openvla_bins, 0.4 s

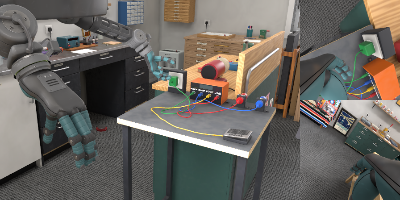R -147 83 550, -1 94 33, 82 20 -54, 96, tips 15 -12 123, 21 106 124, 4 106 125, -13 107 122. L 99 -147 1488, 93 33 -16, 20 -82 -54, 66, tips 15 -6 124, 24 -88 126, 7 -87 125, -10 -40 66. Base. Camera 508, 1 -94 -33

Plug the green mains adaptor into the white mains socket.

128 128 128 128 128 128 255 128 128 128 128 128 128 128 128 128 128 128 128 140 127 94 153 137 150 176 128 128 128 128 128 128 128 128 128 128 128 128 128 128 128
